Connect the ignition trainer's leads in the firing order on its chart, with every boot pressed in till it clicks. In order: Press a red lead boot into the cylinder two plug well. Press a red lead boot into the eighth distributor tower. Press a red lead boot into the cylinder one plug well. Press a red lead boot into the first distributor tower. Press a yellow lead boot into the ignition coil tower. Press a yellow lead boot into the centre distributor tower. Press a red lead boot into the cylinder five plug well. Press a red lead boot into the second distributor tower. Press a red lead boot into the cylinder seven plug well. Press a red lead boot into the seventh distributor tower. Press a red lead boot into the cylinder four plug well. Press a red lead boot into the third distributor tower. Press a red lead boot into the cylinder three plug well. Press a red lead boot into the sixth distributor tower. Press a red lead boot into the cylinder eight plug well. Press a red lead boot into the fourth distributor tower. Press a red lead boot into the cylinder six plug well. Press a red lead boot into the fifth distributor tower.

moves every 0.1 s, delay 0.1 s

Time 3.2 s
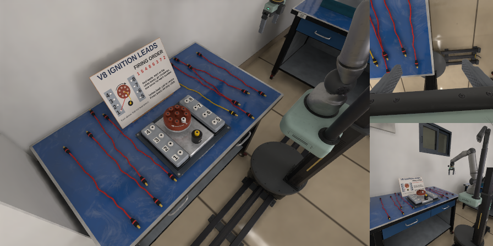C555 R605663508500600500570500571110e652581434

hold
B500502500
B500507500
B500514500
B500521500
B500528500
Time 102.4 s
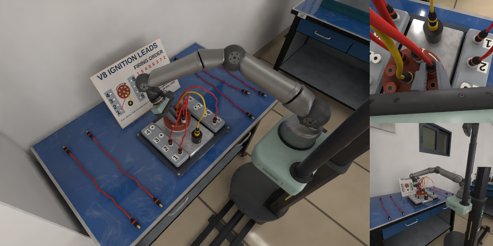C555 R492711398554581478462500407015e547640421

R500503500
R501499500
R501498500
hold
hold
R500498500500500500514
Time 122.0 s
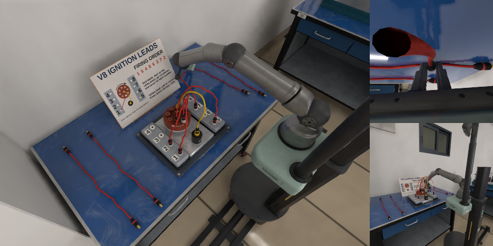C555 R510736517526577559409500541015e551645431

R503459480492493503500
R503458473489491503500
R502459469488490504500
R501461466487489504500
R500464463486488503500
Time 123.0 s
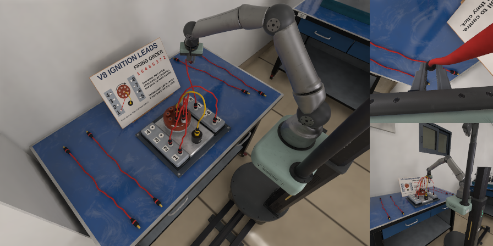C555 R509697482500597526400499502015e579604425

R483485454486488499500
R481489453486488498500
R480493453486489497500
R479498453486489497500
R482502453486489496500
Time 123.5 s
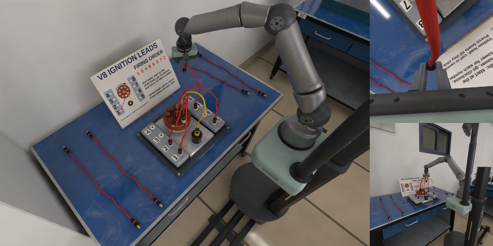C555 R499690457501600500402501480015e580603424

R486503456486489496500
R490503459486490496500
R496502463485491495500
R500501467485490494500
R503499471485490494500
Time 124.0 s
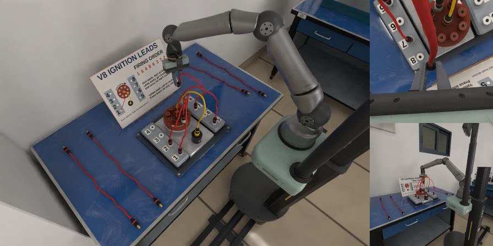C555 R494691434512596475408501461015e572610426

R505498473486491493500
R509500474486491493500
R511506475487491493500
R511520480491494495500
R508532486495497497500
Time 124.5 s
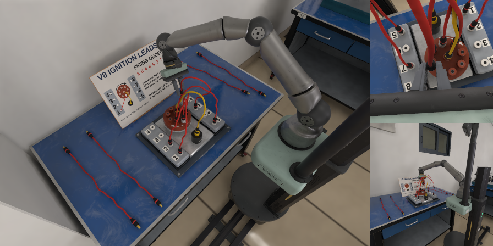C555 R498693420529585455416500446015e567618430

R505531492
R502524497
R500513500500500500500
hold
hold
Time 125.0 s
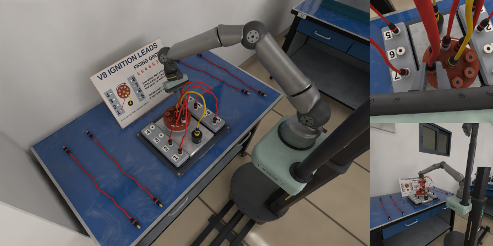C555 R500706417531583453417500444015e564623432

hold
hold
hold
hold
R500502500502500501500
R500505500504500502500
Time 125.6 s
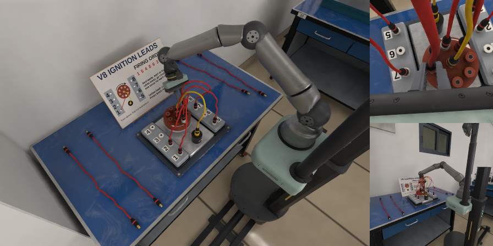C555 R500705417531583453417500444015e564623432

R500507499
R500509499
R500510500
R501510500
R500512500
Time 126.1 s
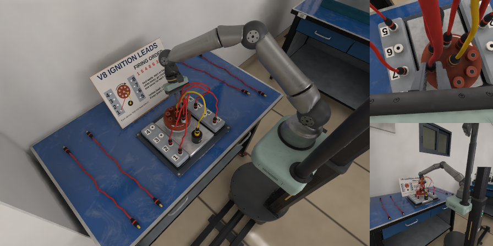C555 R500709417530585456417500444015e564623432

R500513500
hold
hold
R501503500
R501499500
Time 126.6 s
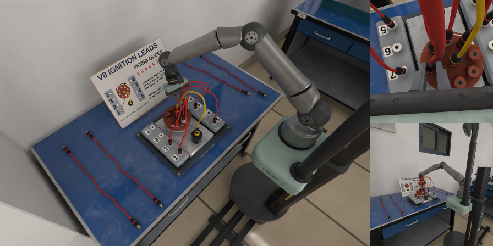C555 R500711417530584455417500444015e564624432

hold
hold
R500498500500499500515
R500498500500499500509
R500499500
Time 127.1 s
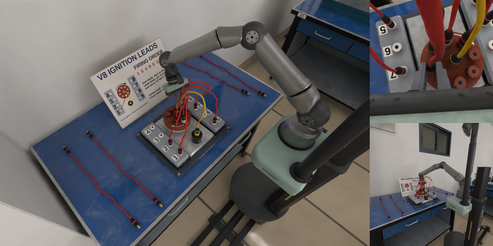C555 R500711417530585456417500444027e564623432

hold
R500498501
R496488506
R492475512500502500500
R491464514502505501500
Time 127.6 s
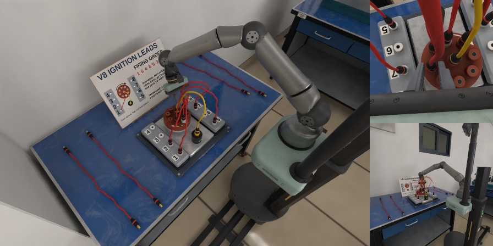C555 R499708418530585456417500444024e564623432

R492457514505509503500
R495456511506513503500
R499459508507516503500
R502462505508517503500
R504462502509516503500
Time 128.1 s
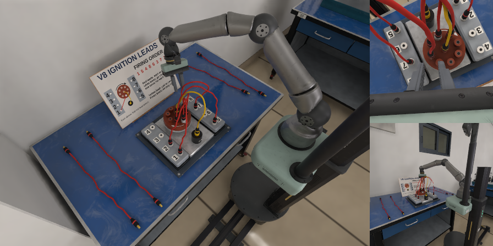C555 R496687425518590460408501461024e571612428

R505463501510516502500
R507463500510516501500
R511463498509516500500
R513465496509516499500
R515469493510516499500
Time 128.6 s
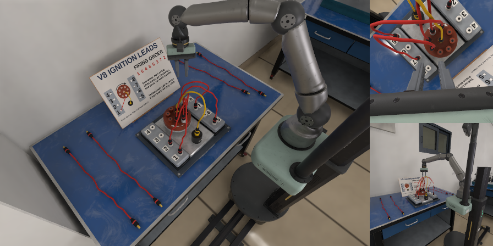C555 R499666425504596473400502492024e584597417

R517473492510516499503
R519477491509516499500
R519481491508516499500
R519484490508517499500
R519486489508517498503
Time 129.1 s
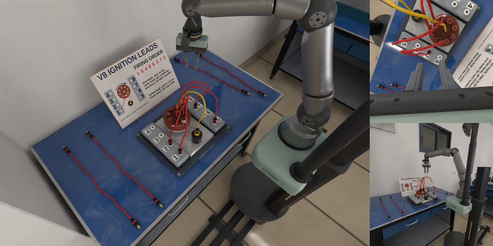C555 R509652421500599490403502523027e596586403

R518489489507516498500
R516491490506514498500
R513494492505512498500
R509496494504509499500
R505498497
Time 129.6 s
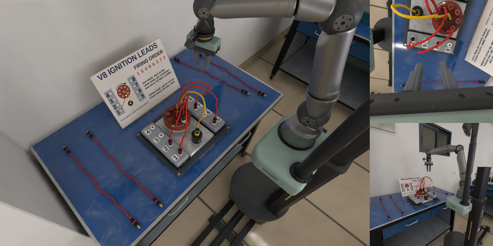C555 R518646415501600503413500550030e605581393

hold
hold
hold
B500501500
B499504500
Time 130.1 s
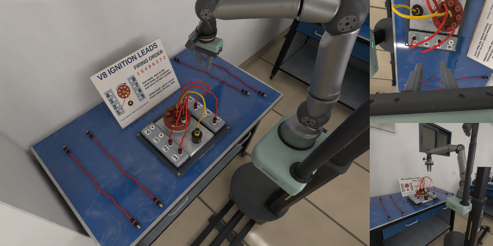C555 R519645414502600504415499553030e606581392

B499510500
R500500499 B500518500
B500526500
B499533500
B499539500
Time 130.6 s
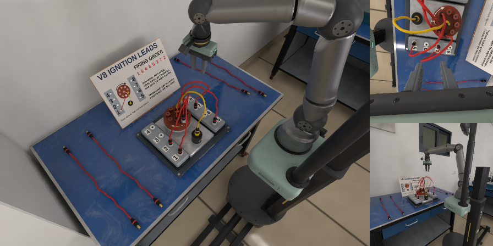C555 R513645408502600504415499553030e601581387

B499544500
B499550500
B499555500
B499560500
B499564500
